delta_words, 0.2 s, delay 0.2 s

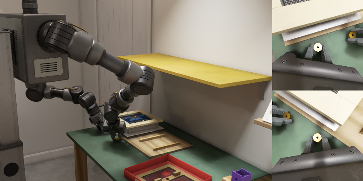R -102 681 1672, 11 88 46, 97 0 -23, 25. L -170 681 1786, 48 88 0, 1 0 -100, 25. Base. Camera 1456, 0 24 97, 100 0 0

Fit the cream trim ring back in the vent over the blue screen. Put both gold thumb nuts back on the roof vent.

R up 17 close 24 L up 17 close 24 B500500500
